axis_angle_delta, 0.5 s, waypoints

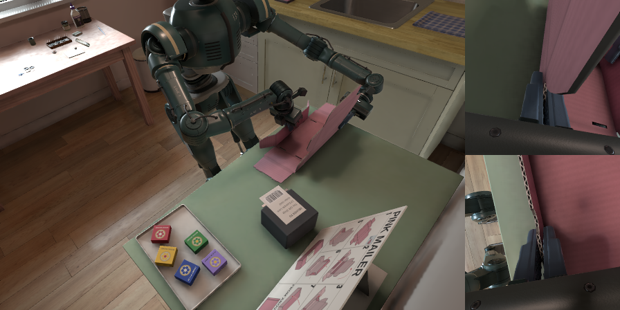R 416 32 43, -2 35 -93, 100 3 -1, 5. L 554 155 52, -7 -90 -43, -98 -2 20, 2. Base. Camera 915 -695 783, -53 46 -71, 70 71 -7

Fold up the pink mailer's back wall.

right position: 0.1 0.3 -0.7; rotation: -0.67 -0.51 -0.53 1.9; gripper: 3.0
left position: -0.5 0.1 -0.8; rotation: -0.13 -0.98 -0.16 9.4; gripper: 0.0
base: 0.0 0.0 0.0
